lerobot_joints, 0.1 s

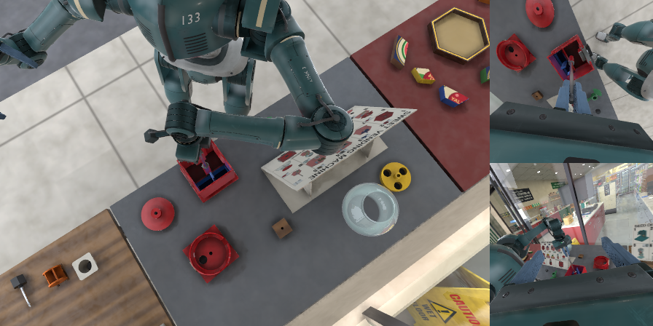R joints 38 44 13 113 -58 81 -20, 390 -220 538, 20 98 -7, 98 -21 -8, 110. L joints 98 40 -86 121 -80 95 -2, 363 119 306, 0 0 -100, -99 -12 0, 9. Torso joints 497. Base. Camera 567 305 1145, -23 -6 -97, -26 97 0
{"right_j1.pos": 38.1, "right_j2.pos": 43.8, "right_j3.pos": 12.7, "right_j4.pos": 113.2, "right_j5.pos": -57.6, "right_j6.pos": 81.3, "right_j7.pos": -20.0, "right_grip.pos": 100, "left_j1.pos": 97.8, "left_j2.pos": 39.7, "left_j3.pos": -86.3, "left_j4.pos": 120.5, "left_j5.pos": -80.4, "left_j6.pos": 94.6, "left_j7.pos": -1.7, "left_grip.pos": 8, "t1.pos": 497.4, "forward.pos": 0.0, "left.pos": 0.0, "turn_left.pos": 0.0}

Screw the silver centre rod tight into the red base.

{"right_j1.pos": 38.1, "right_j2.pos": 43.8, "right_j3.pos": 12.7, "right_j4.pos": 113.2, "right_j5.pos": -57.6, "right_j6.pos": 81.3, "right_j7.pos": -20.0, "right_grip.pos": 100, "left_j1.pos": 96.0, "left_j2.pos": 39.5, "left_j3.pos": -84.3, "left_j4.pos": 120.5, "left_j5.pos": -81.2, "left_j6.pos": 96.0, "left_j7.pos": -29.4, "left_grip.pos": 0, "t1.pos": 497.5, "forward.pos": 0.0, "left.pos": 0.1, "turn_left.pos": 0.0}
